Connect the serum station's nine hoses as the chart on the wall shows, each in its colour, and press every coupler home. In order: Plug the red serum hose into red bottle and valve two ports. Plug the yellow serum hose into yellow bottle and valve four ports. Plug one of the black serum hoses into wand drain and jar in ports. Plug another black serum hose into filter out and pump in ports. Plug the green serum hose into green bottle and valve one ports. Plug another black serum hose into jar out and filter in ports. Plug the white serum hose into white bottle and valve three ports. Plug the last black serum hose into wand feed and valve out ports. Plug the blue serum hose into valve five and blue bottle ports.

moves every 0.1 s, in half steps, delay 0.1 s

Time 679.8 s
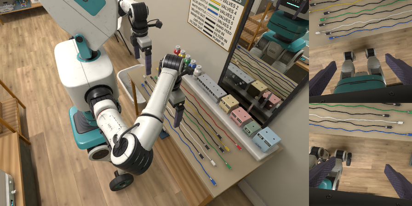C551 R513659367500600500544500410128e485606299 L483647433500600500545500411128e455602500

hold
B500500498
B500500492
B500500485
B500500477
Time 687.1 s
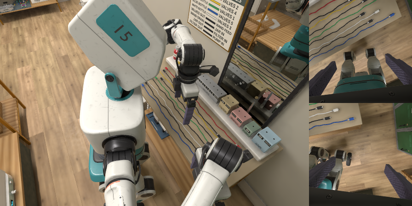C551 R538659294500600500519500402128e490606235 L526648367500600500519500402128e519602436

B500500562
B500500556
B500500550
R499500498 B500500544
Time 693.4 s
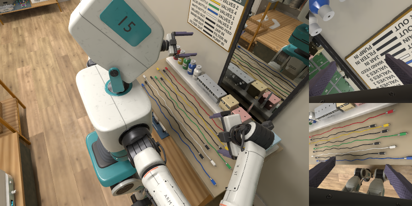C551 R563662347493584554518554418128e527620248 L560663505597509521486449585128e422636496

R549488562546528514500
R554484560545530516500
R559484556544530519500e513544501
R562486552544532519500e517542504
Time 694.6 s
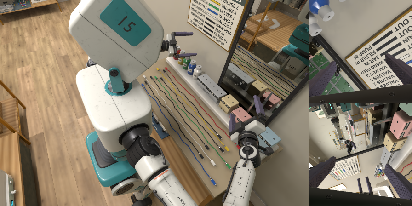C551 R601661380529517594454589499128e539646254 L560663506597509521486449585128e422636496

R545536521512526514500
R541538516509524511500
R538536513506522510500
R534536510504520509500
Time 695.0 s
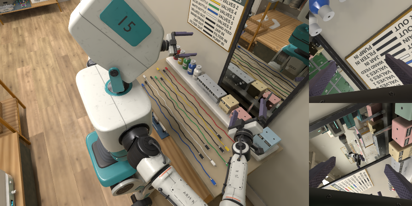C551 R610667384543512589447583515128e545650260 L560663506597509521486449585128e423636496

R528534506500520506500e522492523
R523532504500518504500e522486523
R520526501500514504500
R519524499500512504500
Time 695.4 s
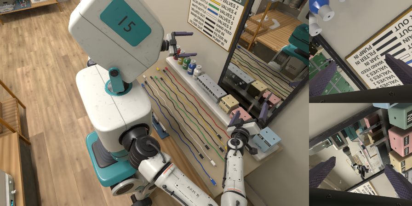C551 R617675387557512581445579526128e550649265 L560663505597509521486449585128e423636496

R514520498499510503500
R510516498498508501500e508494510
R507510497498506501500e508490510
R504504500498504501500
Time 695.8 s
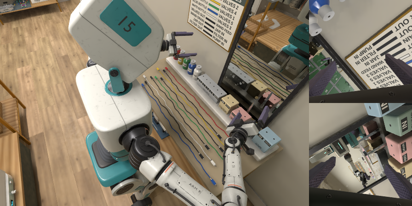C551 R620679386562514577445578530128e552649268 L560663505597509521486449585128e423636496

hold
R500500500
hold
hold
R497504497503506503494 L496506502496494500494
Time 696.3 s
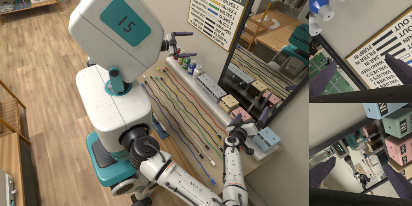C551 R621680386564515575446578530128e553648268 L560663505597509521486449585128e422636496

R496508495507514506483 L491514504491486499482
R491514493513522510500 L483520505488478498500
R490520491513530512472 L479526506485472500471
R489520489514532514500 L477530507482470499500
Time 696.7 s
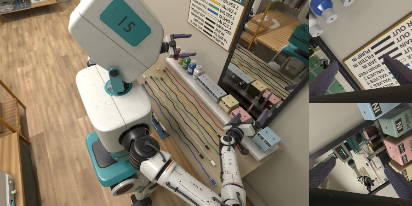C551 R620682385570514570446574540118e553649269 L558665506595509530477454586110e423636496

R489520489514532514489 L477530507482470499488
R489518489516532513500 L477530507482470499500
R489520489517532515489 L477530507482470499488
R489520489514532514500 L477528507482468499500
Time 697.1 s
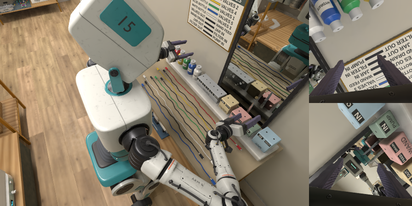C551 R618686383584515552451563560089e556654276 L553672508586514549457466584087e428637497

R489518489514532514489 L477528507480468499488e539500499
R489520489516532513500e516524550 L477528507480470499500e542498498
R491520489516532513489 L478528509482470499489
R492518490514532514500 L478528509482468499500
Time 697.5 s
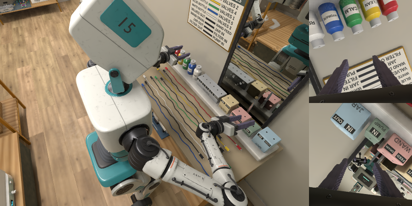C551 R615691380592519533461550578067e559660285 L548678509573521565438479576063e436637497

R492520490515532516489 L477530507482468499488
R492520490514532514500 L477528507482470499500
R489520489514532514489 L477530507482470499488
R492520490516532513500 L477528507482468499500
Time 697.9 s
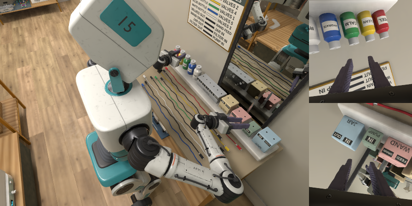C551 R614694378595526516475538589045e561665296 L543684511558529576424488563040e444639496

R494522490516532513489 L477528507482468499492
R494520490514532514500 L478528509482470499500
R494520490514532514500 L477530507482470499500
R494522491517532515500 L477528507482470499500
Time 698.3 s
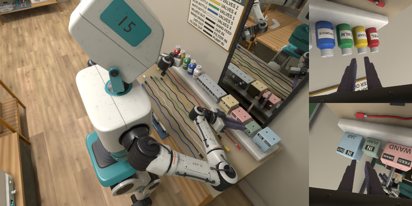C551 R612699376594535496494526596023e561670306 L538690512540539583411497545020e451641494

R494522491517532515500 L480528508482470499500
R494520491514532514500 L480530508482468499500
R496520491514530514500 L480532508480468499500
R499522492516530513500 L481532508480470499500e522506491
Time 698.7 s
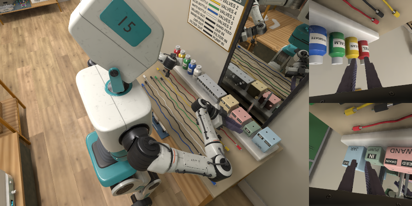C551 R610704374585548477519514597023e559674315 L533697514519552584402503520020e456644493

R499522492516530513500e511474528 L482530509482470499500e519504492
R498522490514532514500e521454526 L482530509482470499500
R500520489514532514500e513466523 L485532510482470499500
R499522492517530515500e506482519 L485532510482470499500
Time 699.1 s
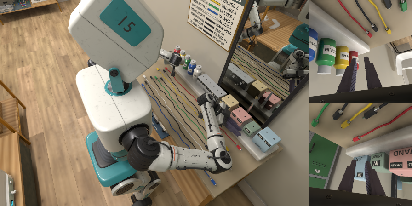C551 R610708372574558466537507593023e561670321 L529703516502562579400505499020e460646491

R500522494517530515500 L487532510482470499500
R501522493515532516500 L487534510482470499500
R501522493515532516500 L487534512481470497500
R503522492516530513500 L489532511481470497500
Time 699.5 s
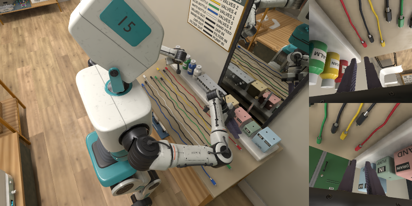C551 R610714370555571456561502579023e561669325 L525711518484573566404504472020e464648489

R503524492515528511500 L490534513482472499500
R505526491513524510500 L492536512487478499500
R507530491507516508500 L493536514493486499500
R507530491503508503500 L494532511497494499500
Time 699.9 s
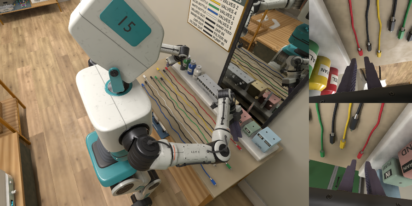C551 R611718368540580455575500566023e560670328 L523718521473581553411501454020e468652487

R507528491 L496528510
R506516493 L496516506
L499504503500500500500
R500500500
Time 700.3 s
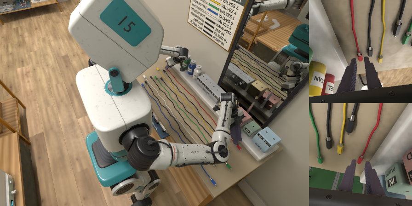C551 R612725367535582454579501562023e560671328 L522725523471582550413500450020e468654486

L500500500
R499502498 L498502501
R505514491502504499500 L495514509500498500500
R509528485502506499500 L493528516
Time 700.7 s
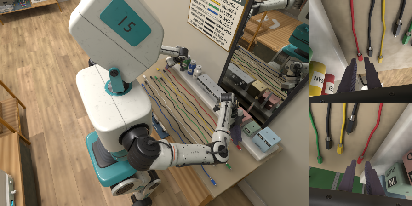C551 R612725366535582455579501562023e559671328 L522725523471582550413500450020e468654486

R511532485 L492532518
R509528485 L493528516
R507522491 L496520510
R503516497 L499516503
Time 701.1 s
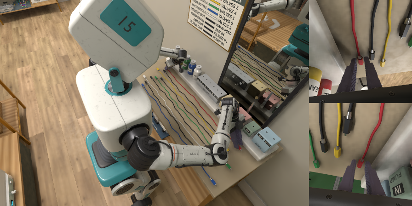C551 R614731363534582454580500560023e559673326 L520731527471582549414500449020e468657486

hold
hold
R500508500500500500477 L500508500500500500480
hold
hold
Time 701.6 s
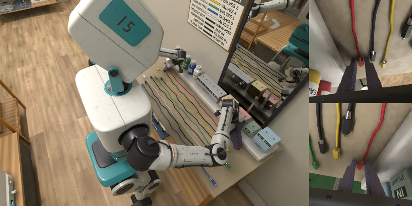C551 R615732363535582454580500560023e559674326 L520732527471582550414500449020e468658485

hold
hold
hold
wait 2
R496482506 L501482502
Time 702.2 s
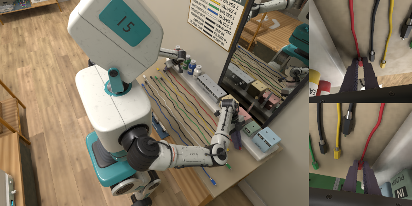C551 R614732363535582454580500560014e559674326 L520732527470582550414500449013e468658485

R489454511503502501500 L500458504498498496500
R482428520513510499500 L500444504493492488500
R473422530523518497500 L500448504489486479500
R470430542529520497500e511474495 L500458506488484475500e461472522
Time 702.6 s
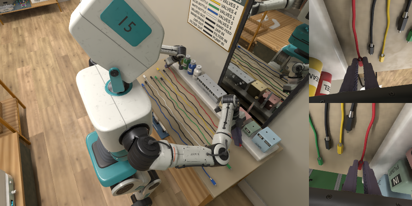C551 R612723365533584457582497557014e560671326 L520725528473584547415503447013e465654488

R467440552532522498500e514466498 L501464508487482473500
R466454561532522498500e509474507 L501464508486482471500
R465466568532522498500e505480513 L499462509486482471500
R465476573532522498500e503482514 L499462509486482471500
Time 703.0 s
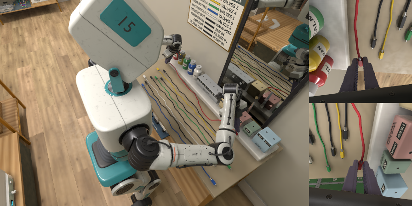C551 R605710376530591472590483541014e562666325 L520716529486592536425514436013e456649492

R465484574533522495500e504484509 L500464511487482473500
R465488574533520495500e505482507 L499466513487482473500
R465488573533520497500e505482507 L497466514488482470500
R465488573533522497500e501490508 L497466514488482470500
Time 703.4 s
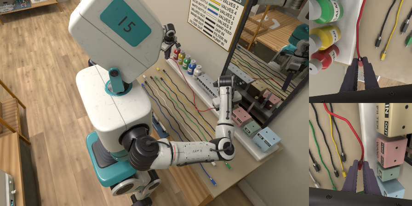C551 R597706392530595490594473520014e563662328 L520708532502597526438521424013e446647495

R465488573533522497500e497502514 L496466517486482471500
R465488573532520498500 L497468519486482471500
R465488573532520498500 L495468519486482471500
R466488570533522495500 L494468522486482471500
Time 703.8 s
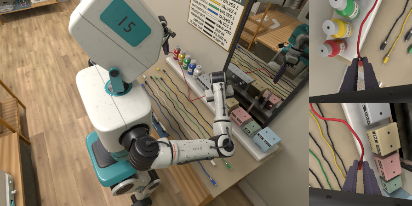C551 R589703408531595508595469498014e562662331 L519700535521596518455526415013e436646496

R466488570533522495500 L494470522486482471500
R464488571533522497500 L496472523488482470500
R463490569533522497500 L499472524488482470500
R463488569533520495500 L501474523486484471500
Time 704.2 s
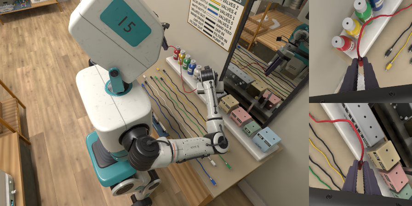C551 R582700423536590525592470474014e559667337 L518694540539591513473525407013e426645496

R463490569531520496500 L505474524486484471500
R463490569531520496500 L513480523488482470500
R464490571533522495500 L517488521489480472500
R468492571533522495500 L522496517486482471500
